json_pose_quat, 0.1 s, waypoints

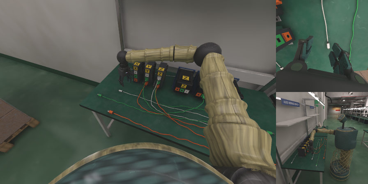R 787 7 113, 5 3 -100, -56 83 0, 60. Base. Head -8 47. Camera 129 -11 681, 68 -9 -73, -14 -99 0
{"arm": {"position": [0.787, 0.007, 0.113], "rotation": [0.028, -0.290, 0.957, 0.009], "gripper": 0.060}, "base": [0.000, 0.000, 0.000], "head": [-0.138, 0.818]}

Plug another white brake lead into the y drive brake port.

{"arm": {"position": [0.792, 0.044, 0.081], "rotation": [0.014, -0.452, 0.892, 0.006]}, "head": [-0.133, 0.814]}
